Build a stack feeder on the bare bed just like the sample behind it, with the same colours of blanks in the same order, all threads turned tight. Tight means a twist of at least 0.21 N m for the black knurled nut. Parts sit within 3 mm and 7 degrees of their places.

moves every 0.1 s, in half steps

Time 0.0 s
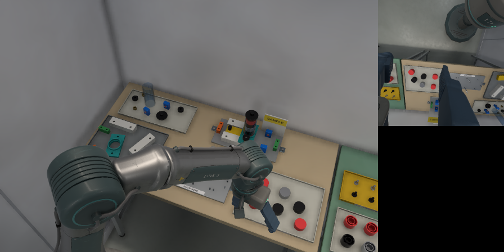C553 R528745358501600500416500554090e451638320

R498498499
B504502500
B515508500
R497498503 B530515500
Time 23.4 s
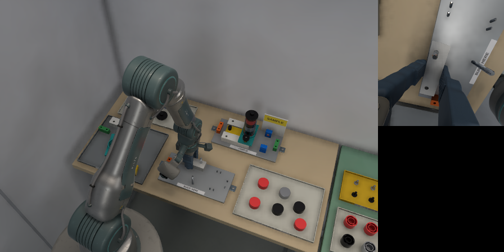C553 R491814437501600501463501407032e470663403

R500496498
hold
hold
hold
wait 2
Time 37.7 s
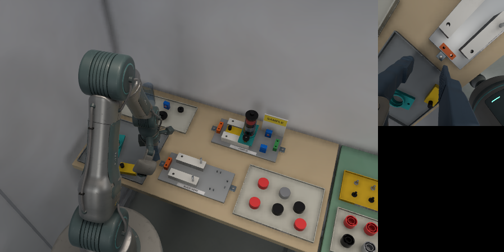C553 R456804442504600503516503401058e447653399

R393494586509434494500
R393496586509432494500
R393498584508434492500
R395498585508434492500
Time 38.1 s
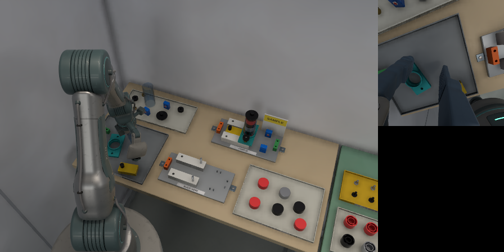C553 R434803460507599510559504419058e433656405

R395500585508436490500
R397502583508442490500
R404506577506448490500
R419508565504460493500
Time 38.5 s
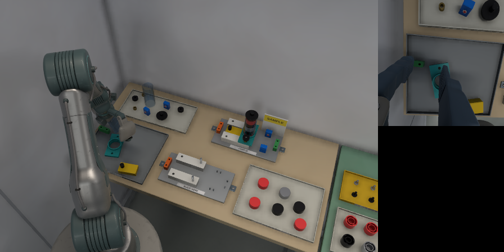C553 R414804476509598517586501448058e420662411

R440514548505470495500
R464520528504482499500
R484522512504490499500
R497514503
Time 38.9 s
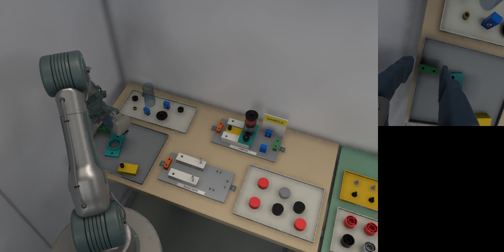C553 R407808482510598519591499458058e415668415

hold
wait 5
R501496498
hold
hold
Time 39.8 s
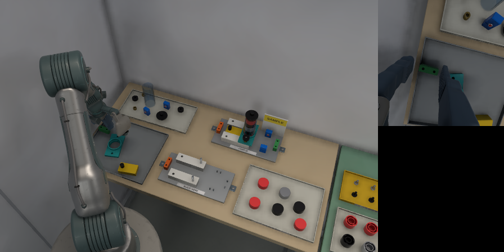C553 R408809482509598520591500458058e415668415

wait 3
R499514496
R497530497
R498534499
R496524501
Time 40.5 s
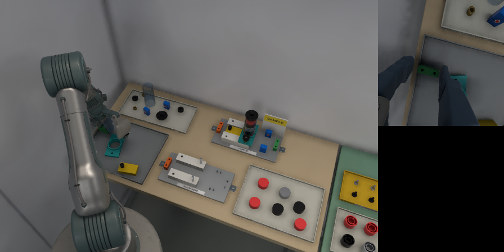C553 R407813482509598520591500458058e414671418

R498512499
R499502496500500502460
R501496498500498502460
R501496498500500500460
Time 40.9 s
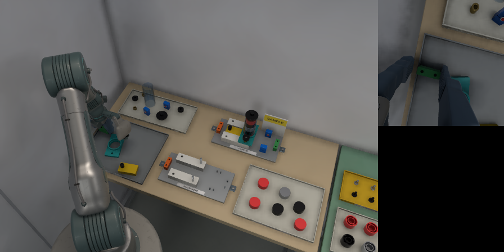C553 R407815482509598520591500459057e414672419

R501498498500500500500
R499498496500500500490
R501498496500500500490
R501494498500500500490
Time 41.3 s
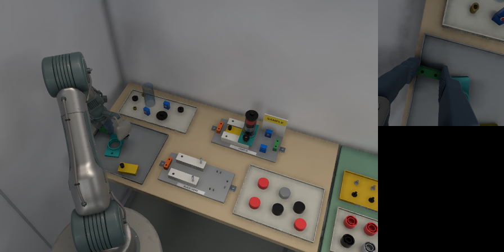C553 R407815482509598520591500459047e414672419

R501476498500502500500
R505454495500506500500
R517434486500512500500
R535428477500518500500
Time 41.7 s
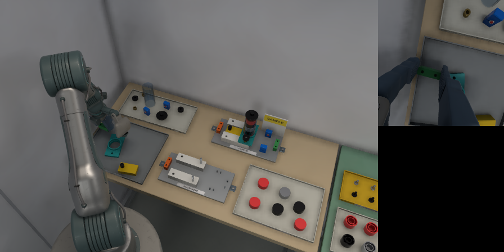C553 R407810482509598519590500456047e415667415

R563434464500524500500
R585446450500528500500
R602458438500534498500
R609468434500536498500
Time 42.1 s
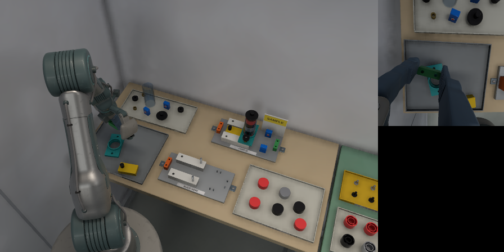C553 R421798474512598518581501442047e424657405

R613478431498538499500
R613484431498540499500
R615488431500542498500
R615490431500542498500
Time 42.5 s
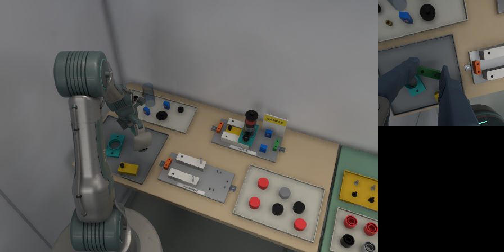C553 R443794461516598514563501422047e434651398

R615492431500544498500
R615494431498544499500
R615496431498544499500
R615498431499544496500
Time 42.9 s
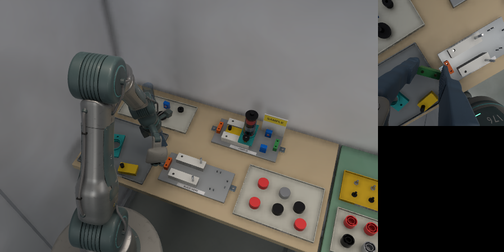C553 R469793446519598507533501406047e445649392

R615500431499544496500
R613502431500542498500
R615504431498540499500
R615506431498540499500
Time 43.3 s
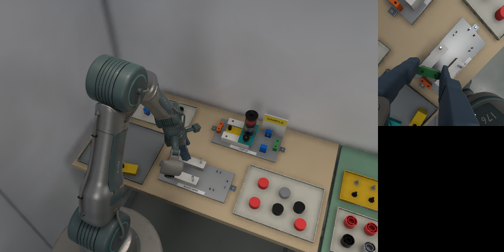C553 R491793432521598501505501400047e456648387

R613510431500540498500
R611516432499538496500
R605524435499534496500
R597532441498530499500
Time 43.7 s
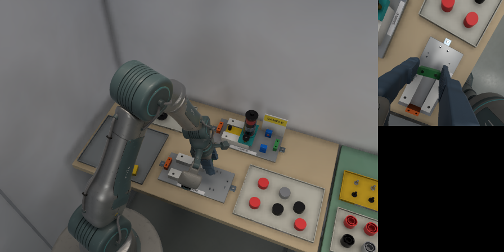C553 R513797418520598496479500402047e469652385

R577542454500526498500
R554550468500520498500
R527548483499514496500
R511540493
